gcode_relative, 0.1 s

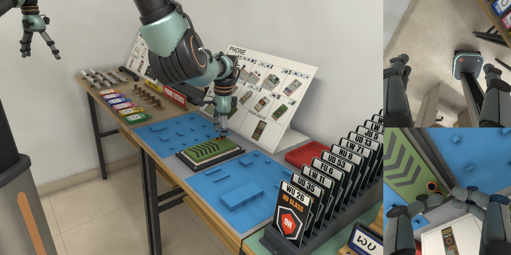R 415 -398 817, 0 0 -100, 94 35 0, 14, tips 0 -16 130, 12 15 131, -12 15 131. L 469 332 1028, 0 0 -100, 0 -100 0, 126, tips 0 75 145, 12 -74 147, -12 -74 147. Base. Camera -427 -546 1283, 85 25 -46, 29 -96 0

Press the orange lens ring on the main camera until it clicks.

T1 G91 G1 X0.3 Y-0.8 Z-0.2
